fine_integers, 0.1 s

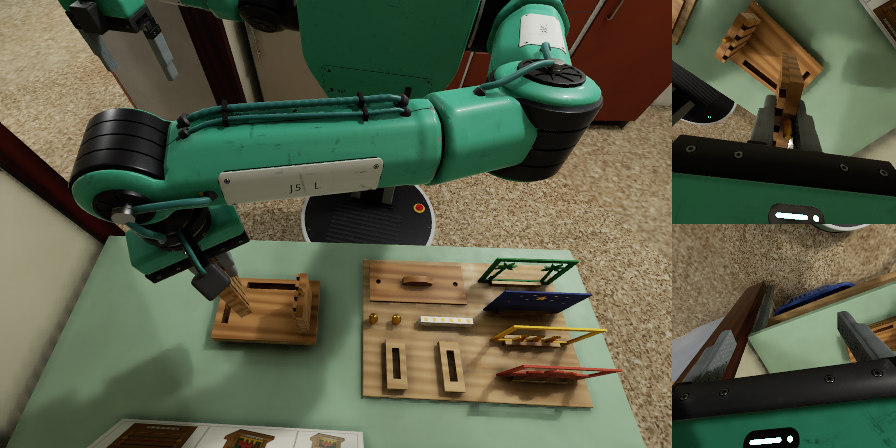R 345 -388 336, 0 0 -100, 0 100 0, 110. L 638 -122 256, -1 1 -100, 67 -74 -1, 18. Base. Camera 768 82 656, -51 -15 -85, -25 97 -2
34493,-38807,33584,-1,-31393,-11,11000,63844,-12225,25628,-29208,-11260,76,1772,0,0,0

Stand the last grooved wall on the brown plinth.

34501,-38785,33590,1,-31398,-11,11000,63955,-15324,24143,-30634,-6755,-22,0,-1,11,-1
